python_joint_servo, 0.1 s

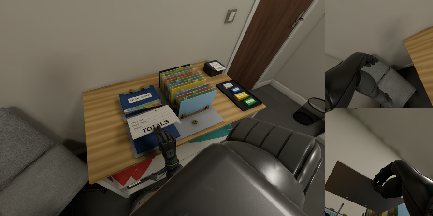R joints -24 12 -19 89 28 79 -31, 315 -223 123, 96 -24 12, -11 3 99, 0, tips 15 42 124, 24 54 126, 6 55 125, -10 43 56, -22 41 51. L joints 86 34 -50 97 58 -106 47, 524 174 441, 0 0 -100, -100 0 0, 96, tips 15 12 123, 21 -106 124, 4 -106 125, -13 -107 122, -28 -104 102. Torso joints 375. Base. Head -38 50. Camera 52 -47 663, 50 -40 -77, -62 -79 0
right.servo_j([-0.425, 0.212, -0.335, 1.556, 0.489, 1.371, -0.548])
right.gripper.move(0.000)
right.move_thumb(0.015, 0.042, 0.124)
right.move_index(0.024, 0.054, 0.126)
right.move_middle(0.006, 0.055, 0.125)
right.move_ring(-0.010, 0.043, 0.056)
right.move_little(-0.022, 0.041, 0.051)
left.servo_j([1.507, 0.586, -0.875, 1.693, 1.006, -1.847, 0.819])
left.gripper.move(0.096)
left.move_thumb(0.015, 0.012, 0.123)
left.move_index(0.021, -0.106, 0.124)
left.move_middle(0.004, -0.106, 0.125)
left.move_ring(-0.013, -0.107, 0.122)
left.move_little(-0.028, -0.104, 0.102)
torso.move(0.375)
base.move(0.000, 0.000, 0.000)
head.move(-0.664, 0.873)

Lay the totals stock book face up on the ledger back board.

right.servo_j([-0.382, 0.210, -0.364, 1.464, 0.494, 1.465, -0.524])
right.move_thumb(0.019, 0.062, 0.115)
right.move_index(0.021, 0.043, 0.121)
right.move_middle(0.005, 0.045, 0.120)
right.move_ring(-0.010, 0.042, 0.056)
